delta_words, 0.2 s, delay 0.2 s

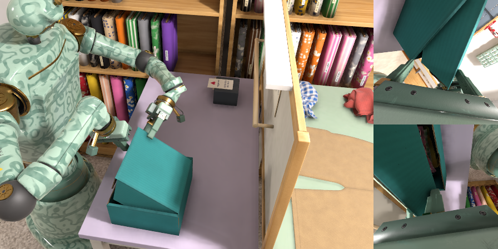R -199 763 751, 29 92 25, -95 25 19, 0. L -136 776 811, -44 40 -80, 39 -72 -57, 105. Base. Camera 944, 0 66 75, 100 0 0

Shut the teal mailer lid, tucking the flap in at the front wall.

R left 1 down 8 tipright 1 L left 2 down 7 away 1 cw 1 tipright 3 close 1 B500500500
